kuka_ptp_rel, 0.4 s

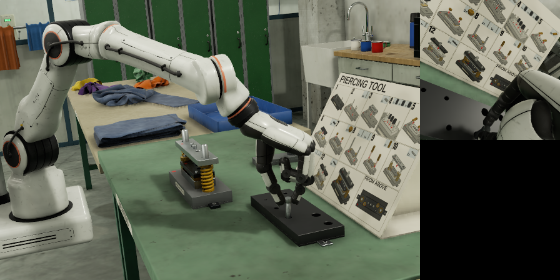R joints 54 33 73 16 55 -70, 566 -527 72, 0 0 -100, 96 -26 0, 0, tips 21 51 176, 23 82 178, 9 62 98, -14 57 87, -30 58 79. Torso joints 397. Base. Camera 129 -1501 469, 27 93 -24, 95 -30 -9

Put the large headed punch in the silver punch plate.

PTP_REL {A1 0.02, A2 -0.75, A3 -2.04, A4 -2.11, A5 2.89, A6 0.99}
GRIP(0.2)
SET_index({index_x 1.1, index_y -0.7, index_z 0.0})
SET_middle({middle_x 0.1, middle_y 0.4, middle_z -3.3})
SET_ring({ring_x 0.2, ring_y 0.7, ring_z -3.7})
SET_little({little_x -0.8, little_y 1.1, little_z -2.6})
